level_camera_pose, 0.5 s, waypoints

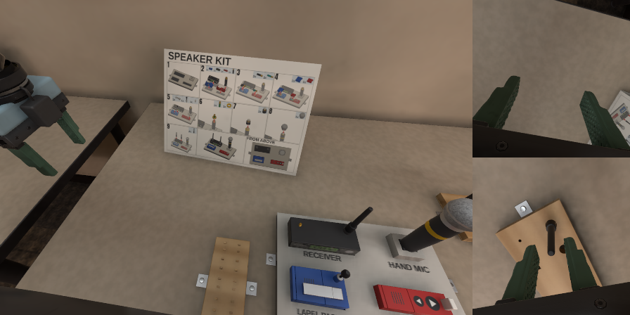R 569 373 251, 0 100 0, 38 0 92, 30. L -319 272 252, 0 100 0, 13 0 99, 69. Base. Camera 484, 0 75 66, 100 0 0
R642593313500600500538500592030 L420568313500600500513500599069 B500500500

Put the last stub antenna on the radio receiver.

R642604313
